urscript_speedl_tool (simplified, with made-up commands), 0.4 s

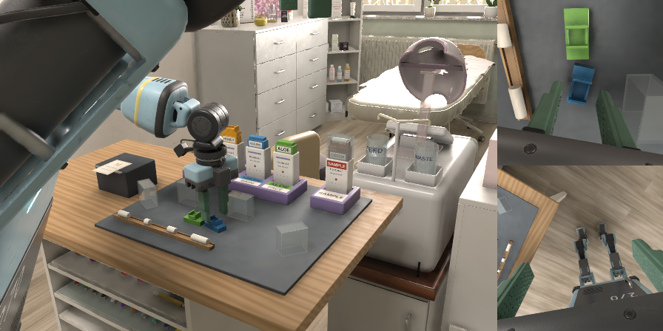R 55 28 528, 0 100 0, 17 0 -99, 110. L -93 486 951, 0 100 0, 74 0 67, 38. Base. Camera 534, -1 37 93, 100 4 0

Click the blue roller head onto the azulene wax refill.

right: speedl(in_tool([0.000, 0.000, 0.000, 0.00, 0.00, 0.00]), a=5)
right: rq_move(0)
left: speedl(in_tool([0.000, 0.000, 0.050, 0.00, 0.00, 0.00]), a=5)
left: rq_move(167)
set_base([0.000, 0.000, 0.000])
